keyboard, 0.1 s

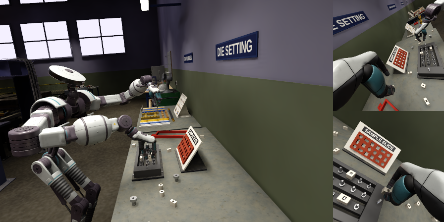R -137 512 1123, 5 100 1, 100 -5 6, 2, tips 21 42 153, 24 73 155, 9 56 78. L -104 312 1704, 12 98 -15, -63 20 75, 22, tips 22 -28 154, 22 -88 155, 9 -55 93. Base. Camera 1497, -2 22 98, 100 8 0

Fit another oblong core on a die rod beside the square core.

R> d2 f2 w24 x2 L> x1
